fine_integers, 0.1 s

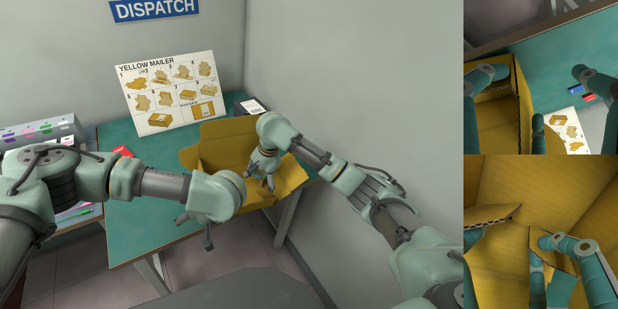R 544 -276 844, 15 -3 -99, 99 -4 15, 41, tips 0 -71 147, 7 1 141, -7 -3 141. L 458 -41 889, 49 19 -85, -35 94 0, 86, tips 0 50 147, 45 -25 147, -43 -30 146. Base. Head -18 44. Camera 104 -27 1430, 69 -22 -69, -31 -95 0
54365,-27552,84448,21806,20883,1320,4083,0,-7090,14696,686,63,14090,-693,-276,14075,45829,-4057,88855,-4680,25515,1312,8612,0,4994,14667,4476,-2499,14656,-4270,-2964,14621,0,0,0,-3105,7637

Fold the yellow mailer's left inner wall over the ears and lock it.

54302,-27511,84001,21845,20872,1272,2579,0,-7137,14685,-360,-164,13576,386,-70,13652,46279,-4276,89090,-3920,25336,1102,8310,0,5051,14631,4177,-2499,14656,-4305,-2524,14617,-1,-2,3,-3105,7637
